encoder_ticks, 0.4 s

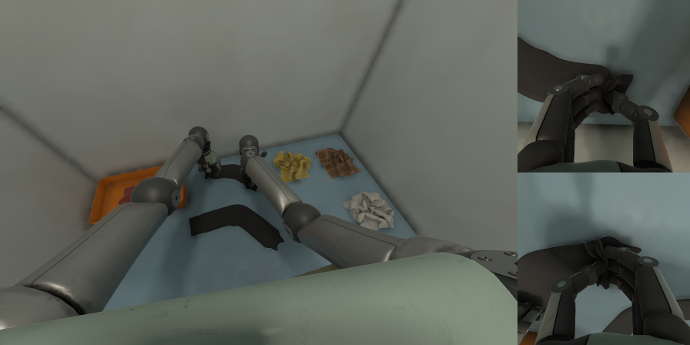R joints 33 -13 -17 52 23 -87 140, 620 -50 818, 0 0 -100, -78 -62 0, 2, tips 0 -8 142, 23 9 145, 0 12 145, -23 9 145. L joints 52 -7 -5 22 -2 -74 -75, 697 135 816, 0 -1 -100, -7 100 -1, 2, tips 0 9 141, 23 -10 144, 0 -11 144, -23 -10 144. Torso joints 849. Base. Head -9 54. Camera 126 -10 1565, 57 -9 -81, -15 -99 0
2425,1903,1851,2643,2308,1057,3641,2,0,-8,142,23,9,145,0,12,145,-23,9,145,2640,1971,1990,2300,2020,1203,1197,2,0,9,141,23,-10,144,0,-11,144,-23,-10,144,849,0,0,2048,1949,2666

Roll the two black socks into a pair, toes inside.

2430,1899,1855,2632,2306,1064,3643,0,0,-2,140,23,7,145,0,6,145,-23,7,145,2683,1964,2000,2213,2024,1242,1191,0,0,4,140,23,-7,145,0,-9,144,-23,-8,144,848,0,0,2048,1949,2666
